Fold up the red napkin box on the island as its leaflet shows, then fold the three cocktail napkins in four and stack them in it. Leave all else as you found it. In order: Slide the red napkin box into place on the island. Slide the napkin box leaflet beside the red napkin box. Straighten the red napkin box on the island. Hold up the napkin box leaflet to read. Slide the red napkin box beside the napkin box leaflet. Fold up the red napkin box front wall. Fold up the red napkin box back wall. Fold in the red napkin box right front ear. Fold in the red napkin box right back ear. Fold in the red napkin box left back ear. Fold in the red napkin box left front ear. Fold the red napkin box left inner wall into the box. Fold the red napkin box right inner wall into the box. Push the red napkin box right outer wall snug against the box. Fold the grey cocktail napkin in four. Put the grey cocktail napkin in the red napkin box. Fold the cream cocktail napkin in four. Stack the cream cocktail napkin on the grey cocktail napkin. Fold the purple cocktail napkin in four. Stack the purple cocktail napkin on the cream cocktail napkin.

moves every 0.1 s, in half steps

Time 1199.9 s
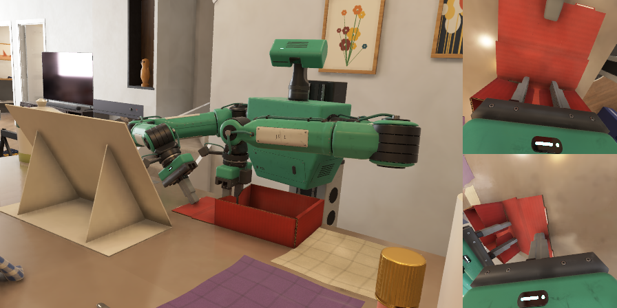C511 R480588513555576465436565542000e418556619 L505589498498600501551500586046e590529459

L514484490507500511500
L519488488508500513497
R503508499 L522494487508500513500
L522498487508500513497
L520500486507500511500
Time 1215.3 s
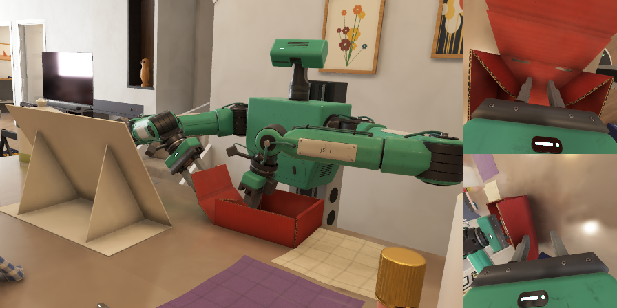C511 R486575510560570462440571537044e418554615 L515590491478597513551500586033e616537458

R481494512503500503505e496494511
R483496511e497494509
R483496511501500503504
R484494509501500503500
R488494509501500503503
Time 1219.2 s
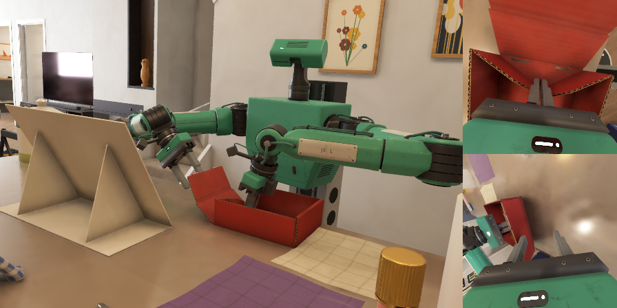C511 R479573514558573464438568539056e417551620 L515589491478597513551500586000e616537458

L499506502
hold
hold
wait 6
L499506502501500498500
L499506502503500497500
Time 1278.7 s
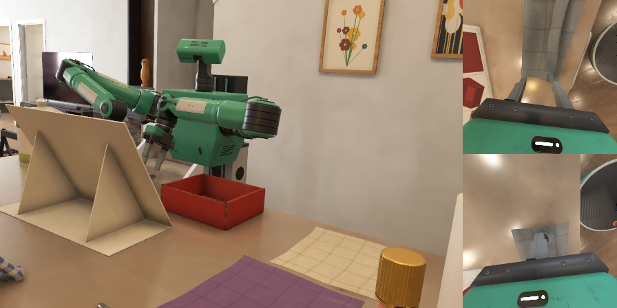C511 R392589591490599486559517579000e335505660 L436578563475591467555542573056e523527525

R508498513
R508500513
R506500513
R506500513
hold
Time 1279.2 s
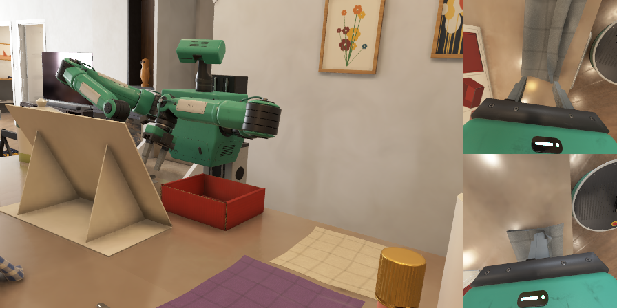C511 R393589594490599486559517579000e335505661 L436578563475591467555542573056e523527525

hold
hold
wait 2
R502498505
R503496510498500499500
R506496513
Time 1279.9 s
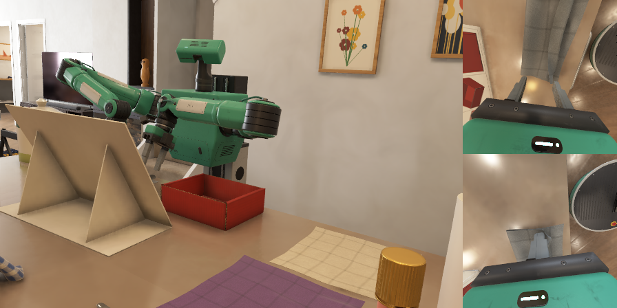C511 R394589595490599486559517579000e334505662 L436578563475591467555542573056e523527525

R508498513
R507498515
R507498515
R509496516
R509496516
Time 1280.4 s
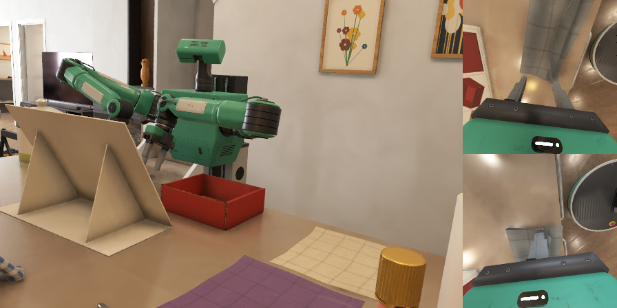C511 R396589599490598486559517579000e334504663 L436578563475591467555542573056e523527525

R509496516
R509494516
R509492516
R508490513
R507484511
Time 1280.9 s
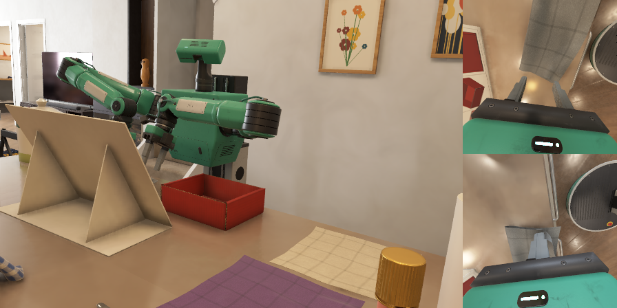C511 R398587602490598486559518579000e334503664 L436578563475591467555542573056e523527525

R506478508e504484508
R503474503
R501472498
R501480498
hold
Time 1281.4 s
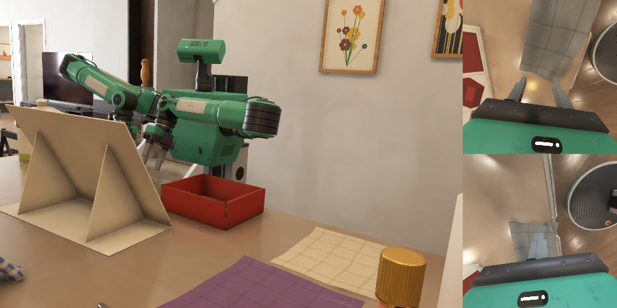C511 R398581602490598486559517579000e335499666 L436578563475591467555542573056e523527525

hold
hold
R495496496501514498536 L501498503503488503480
R489494490503528499500 L501496503507476505500
R486492485503532497500 L501496503509470503500
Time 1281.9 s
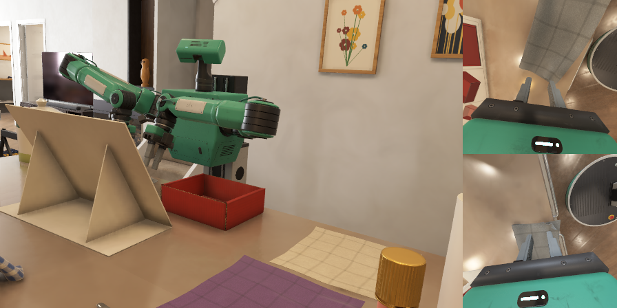C511 R397581601489599488569516571036e335499665 L436578563477592467545540580036e522528525

R488492481501532496500 L501496503509470503500
R488492481501534496500 L502498505509470503500
R487492478503534497500e509494486 L502498505509470503500
R488490474503534497500 L501498504509472503500
R489490473503534497500 L501498504509472503500e491498501
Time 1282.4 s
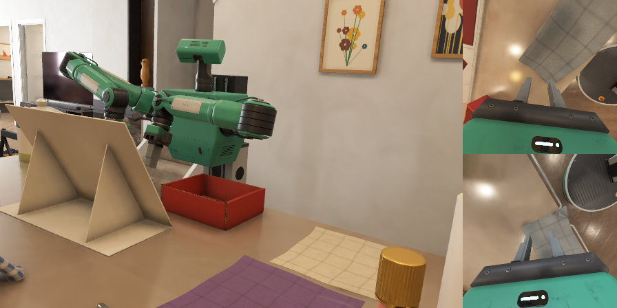C511 R393579594490599494588512546036e337498662 L436577563483594470520533592036e520528525

R489490471501534496500 L500500506509470503500
R490490469501534496500 L499500508509470503500
R493490466503534497500 L498500506509472503500
R496492463503534497500 L498500506511472506500
R501492462501534496500 L500500506511470506500
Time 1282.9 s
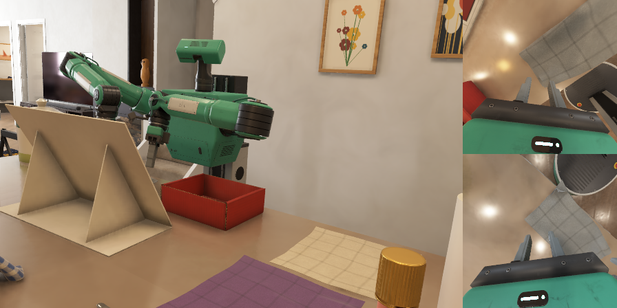C511 R391577584492600500598507516036e340498656 L436578564487596475493524597036e518529525

R501492460501534496500 L500502506509470503500
R505492462501532496500 L499502508509472503500
R508494460503532497500e524498464 L499502508509472503500
R513494458503534497500e527498461 L500500506509470503500
R517494459501534496500e526502463 L500500506509470503500
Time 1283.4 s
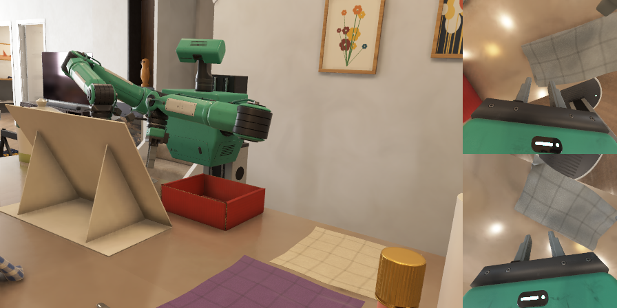C511 R393575573496600505599504485036e346497647 L436579566490598480466515593036e517530525

R520498462501534496500e525506464 L497502508509472503500
R522498463501534496500e526506463 L497502508509470503500
R524498464501534496500e526508463 L498502506511470506500
R527500465501532496500e527508465 L500502506511472506500
R530502468504534495500e527510465 L500502506509472503500
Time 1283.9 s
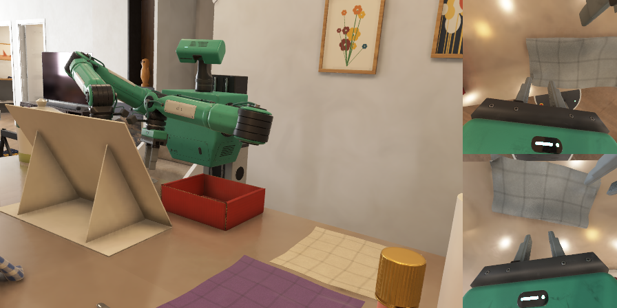C511 R400575563502600508589502455036e353498638 L435580567491599487441505581036e517532524

R530502470503534497500 L498502506509472503500
R530504475501532496500 L497502508508476503500
R533506478501532496500 L500502506506482502500
R535504480501528496500 L498502506504490501500
R533506484501518498500 L499502504
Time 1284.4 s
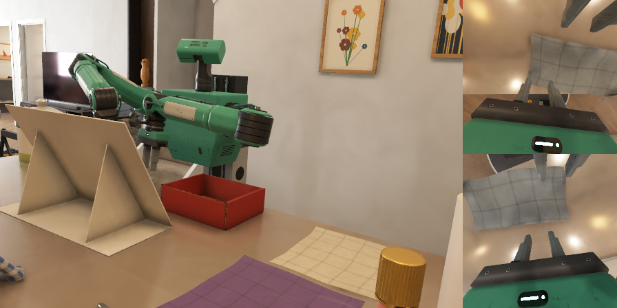C511 R408577555507599509573501432036e360500631 L435581568491599491429500570036e518533524

R533508486501510498500 L499502504
R531508490 L499502504
R532508494498500499500 L499502504
R530508498 L499502504
R528510499
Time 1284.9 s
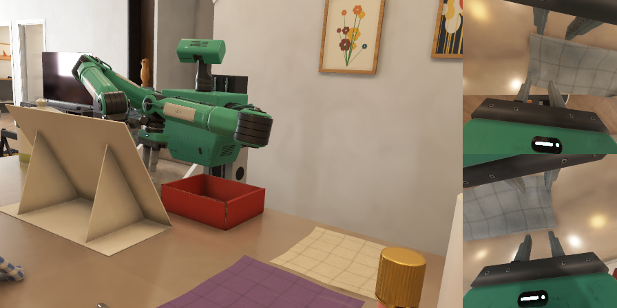C511 R417580553508599509572500430036e365501626 L434582568491599491429500570036e517534524

R525510501 L501502504
R520508503
R517506506 L499500502
R511502506
hold
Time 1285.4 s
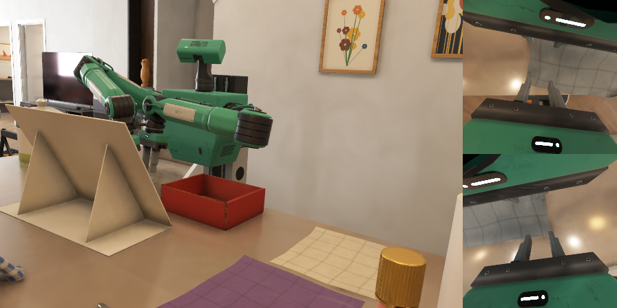C511 R421582553508599509572500430036e368502624 L434582568491599491429500570036e517534524

hold
R499498502
hold
R501500503 L501502504e500498500
R501504503 L501504504e500500500
R501508504 L501506503e502500501
R499510504 L503510503e502504501
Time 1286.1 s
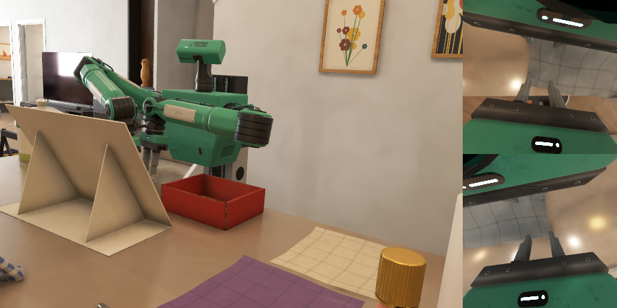C511 R421583553508599508572500430036e368503624 L435584568491599491429500570036e518534524

R499510504 L502512505e503508499
R501512503 L502514505e500510500
R502514505 L501514503e500510500
R501514503 L501512503e500510500
R501512503 L501512503
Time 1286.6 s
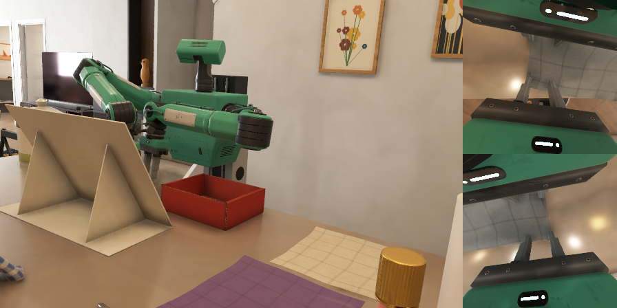C511 R422587553508599509572500430036e368504623 L435588568491599491429500570036e518536524

R501510504501502498500 L501510503
R499506504 L499508502
R499506502500500500500 L499506504
hold
hold
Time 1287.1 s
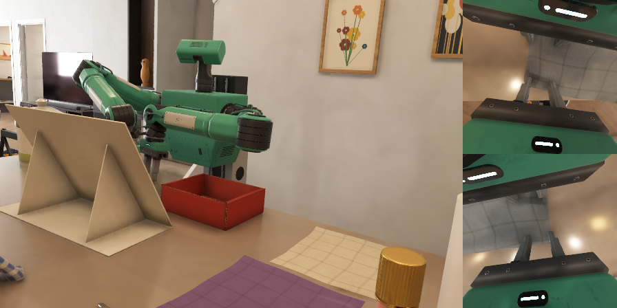C511 R422589553509599509571500430036e368506622 L435590568491599491429500570036e518537524

hold
R499500504 L499500502
R499502504 L499504502
R501506504 L499506502
R501508504 L499506502
R501508504 L499508502
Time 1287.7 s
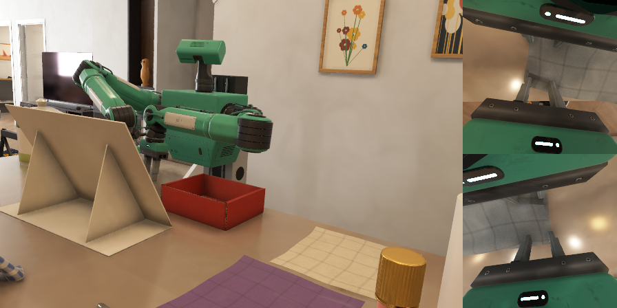C511 R422590553509599509571500430036e368506622 L435590568491599491429500570036e518537524

R501508504
hold
hold
R499508504502500501496 L499506502500500500496
R498508506 L497506503
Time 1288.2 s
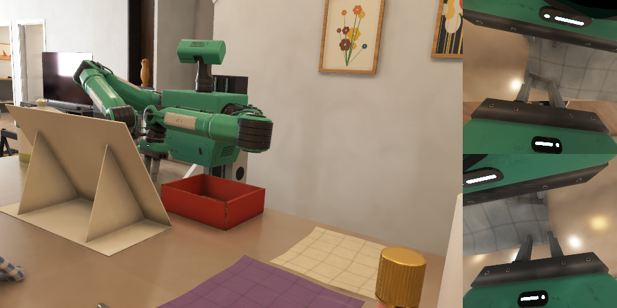C511 R422590553508599508571500430033e368506622 L435590568491599491429500570032e518537524

R497508508500500500495 L496506505500500500492
R495506507 L495506507
R495506509503500499496 L495506507501500498496
R495508509 L495506507
R493508508502500501495 L495506507500500500496
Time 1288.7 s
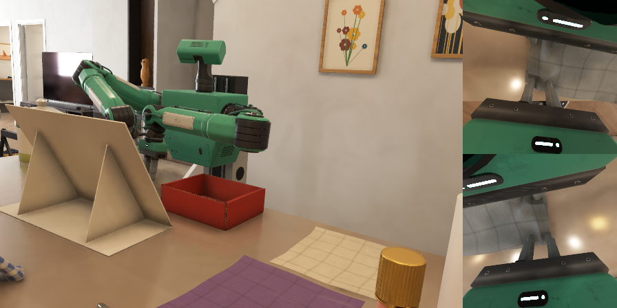C511 R421590554509599508571500430020e367506623 L434590569492599491429500570020e516537524

L495506507
R495506507500500500495 L496506505500500500496
R495506509 L495506507
R493508508502500501496 L495508507500500500495
R494508506 L495506507
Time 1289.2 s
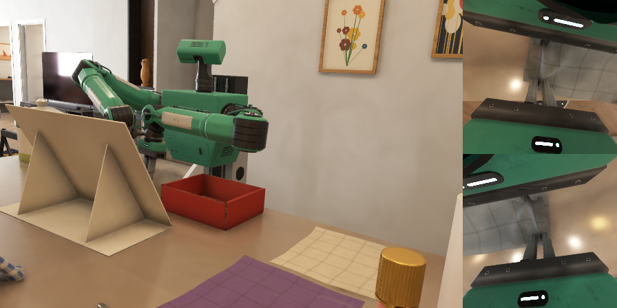C511 R420590555509599508571500430012e366506624 L433590570491599491429500570011e515537524

R495506507500500500497 L496506505500500500497
R495508509 L496506505
R493508508502500501497 L495506507500500500497
L495506507
R495506507
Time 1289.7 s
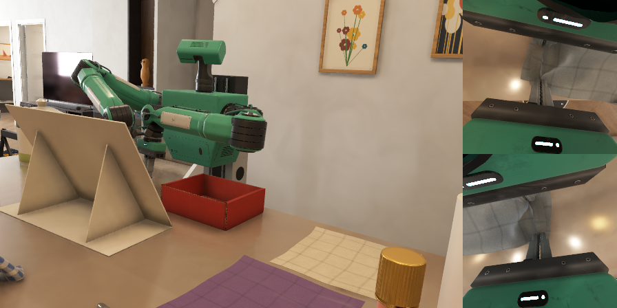C511 R419590556509599509571500430004e365506624 L432590571491599491429500570003e514537524

R495508507 L498508506
hold
L498506506
hold
R496506505
hold
L499508504
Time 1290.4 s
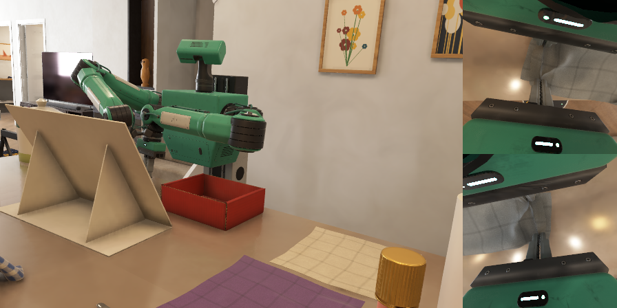C511 R419590556509599509571500430004e365506624 L432590571491599491429500570003e513537524

R497508503
L499506504
hold
hold
hold
L499508502
hold
hold
L499506504
hold
hold
L501508503
R497506503
hold
R499508504 L499506502
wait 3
L499508502
hold
hold
L499506502
hold
hold
R499506504
hold
R499508504500500500495
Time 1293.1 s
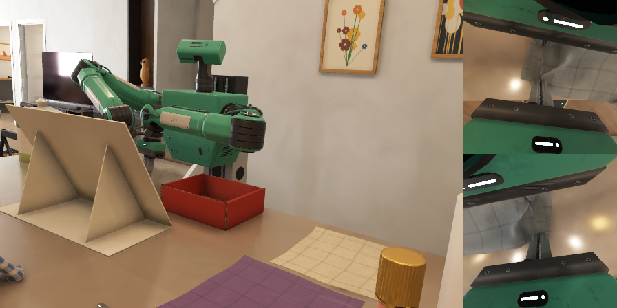C511 R419590556509599509571500430004e365506624 L432590571491599491429500570003e513538524

hold
L499508502
hold
R499506504
L501506503
R499508504
hold
hold
L499508502
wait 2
L499506502
hold
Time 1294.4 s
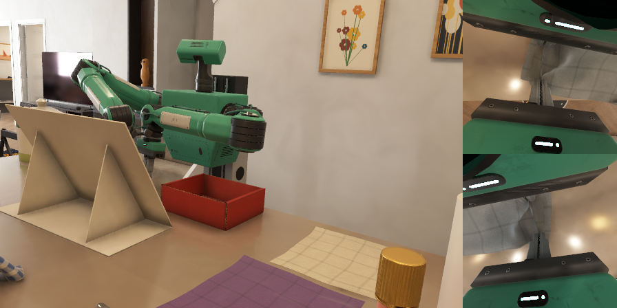C511 R419590556509599508571500430002e365505625 L432590571491599491429500570003e513538524

hold
R499506504
hold
hold
R499508504
hold
L499508502
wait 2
L501506503
L501504503
L501504503500500500507
L504502499
L505502498500500500513
L505502498
L505502498499500497506
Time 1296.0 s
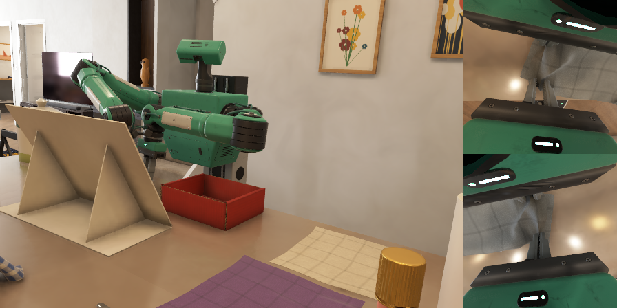C511 R419590556509599508571500430002e365505625 L433590570491599491429499570015e515538524

L505502498
L505502498500500500506
L506502496
L505502498
hold
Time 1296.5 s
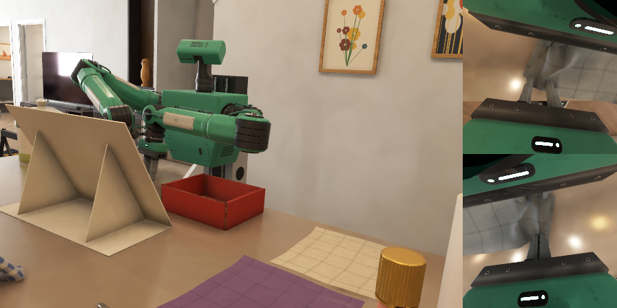C511 R419590556509599508571500430002e365505625 L434590569491599491428500570027e517538524

hold
R499502502503500497500 L499496502
R499496502506500494500 L499492502
R499492502509500493500 L499486502
R499492504512500490500 L499482504498500499505
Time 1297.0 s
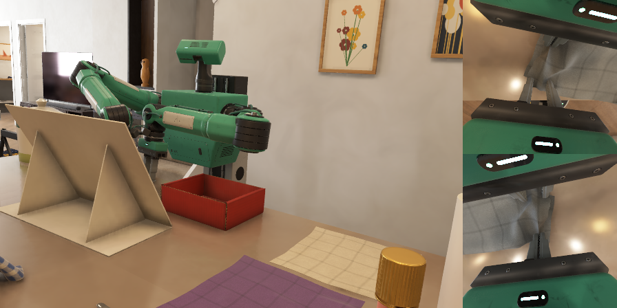C511 R419589556512599512571500430002e364507624 L434589569491599491428500570027e517537524

R501494504514500486500 L497482503501500498500
R499496504514500484500 L496484501503500497504
R499498502516500485500 L493488495503500497500
R501498503514500486500 L491492495504500495500
R501498503510500489500 L491496495504500495500
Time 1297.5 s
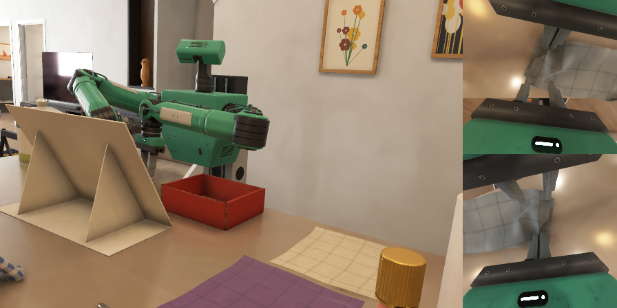C511 R419589556525593525571500430002e363515622 L433585568494600494429500570037e515536524

R499498504510500491500 L491500495504500495500
L492506497504500495500
L494510498503500497500
L496512501
L497512501501500498500
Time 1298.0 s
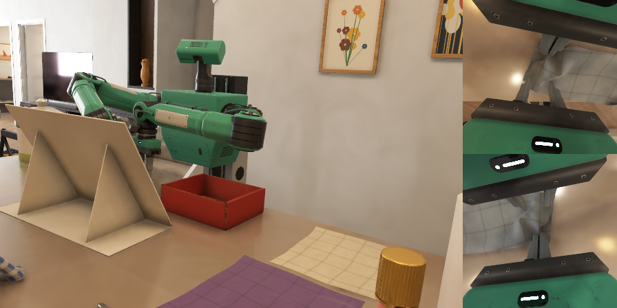C511 R419588556529591530571500430002e362517621 L431587566497600497429500570037e514537524

L499508502
L499504502
L499502502
hold
hold
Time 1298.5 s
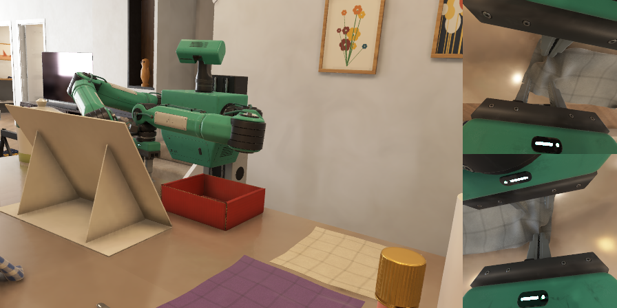C511 R419588556529591529571500430002e363517621 L431589566498600497429501570037e513538524

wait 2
L499504502
L499506502
L499508502
L499508504
L501508504
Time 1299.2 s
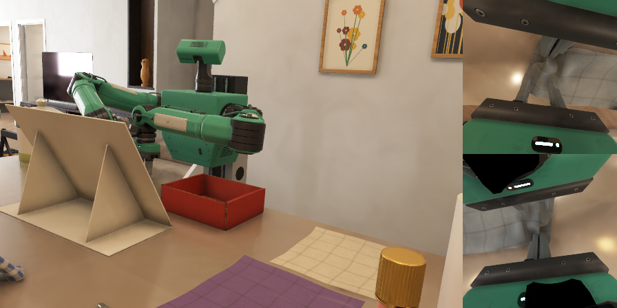C511 R419588556529591529571500430002e362517621 L431590566498600497429501570036e513539524

hold
hold
L499508504500500500495
L498508506
L498508506500500500496
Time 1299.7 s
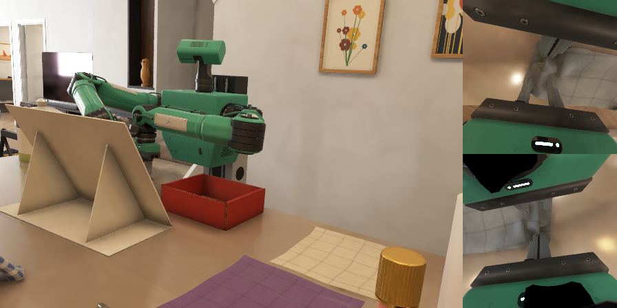C511 R419588556529591529571500430002e363517621 L431590566498600497428500570028e513539524

L495508507
L495506507500500500495
L495506507
L495508507500500500496
hold
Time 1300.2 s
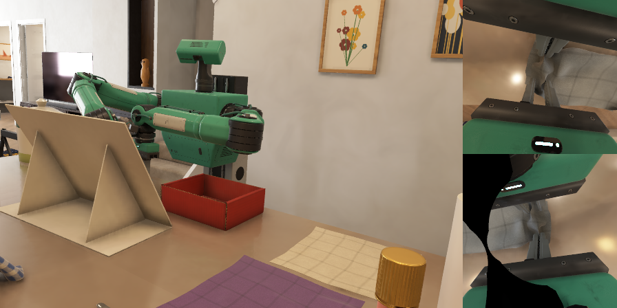C511 R419588556529591529571500430002e363517621 L430590567498600497428500570020e512539524

L497506508500502500496
L495506507
L495508507500500500495
L495508507
L495506507500500500497
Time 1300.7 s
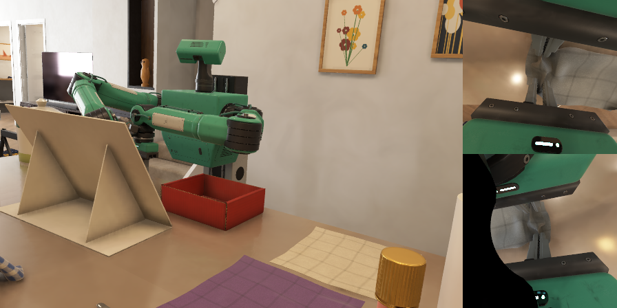C511 R419588556528591529571500430002e363517621 L429590568498600497429500570010e510539524

L495506509
L495508507500500500497
L497508508
L497508508
hold
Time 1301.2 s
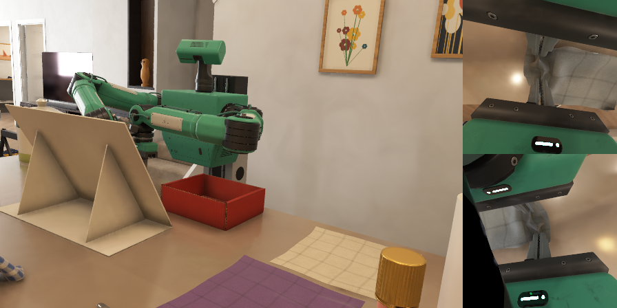C511 R419588556528591529571500430002e363517621 L428590569498600497429501570005e509539524

L498506506
hold
hold
L499508504
hold
hold
L499506504
hold
hold
L501508504
hold
hold
hold
L499506504
hold
hold
L501508504
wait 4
L501506504
hold
hold
L501508504
hold
hold
